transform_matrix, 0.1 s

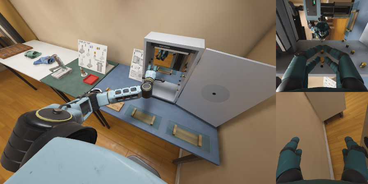R -76 -239 616, -89 -22 -40, -1 89 -46, 112, tips 19 -66 131, 19 66 131, -19 66 131, -19 -66 131. L 649 224 1096, 97 26 0, 0 0 -100, 0, tips 19 7 130, 19 -6 130, -19 -11 132, -19 13 132. Base. Camera 120 39 1479, 56 33 -76, 50 -87 0
right matrix: -0.458 -0.011 -0.889 -0.076 0.405 0.887 -0.220 -0.239 0.791 -0.461 -0.402 0.616; gripper: 0.112; thumb: 0.019 -0.066 0.131; index: 0.019 0.066 0.131; middle: -0.019 0.066 0.131; ring: -0.019 -0.066 0.131
left matrix: 0.259 -0.002 0.966 0.649 -0.966 -0.002 0.259 0.224 0.001 -1.000 -0.002 1.096; gripper: 0.000; thumb: 0.019 0.007 0.130; index: 0.019 -0.006 0.130; middle: -0.019 -0.011 0.132; ring: -0.019 0.013 0.132
base: 0.000 0.000 0.000

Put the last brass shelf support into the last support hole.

right matrix: -0.459 -0.011 -0.889 -0.076 0.406 0.887 -0.220 -0.239 0.790 -0.462 -0.402 0.616
left matrix: 0.259 -0.002 0.966 0.648 -0.966 -0.002 0.259 0.234 0.001 -1.000 -0.003 1.096; thumb: 0.019 0.006 0.130; index: 0.019 -0.003 0.129; middle: -0.019 -0.003 0.129; ring: -0.019 0.005 0.130
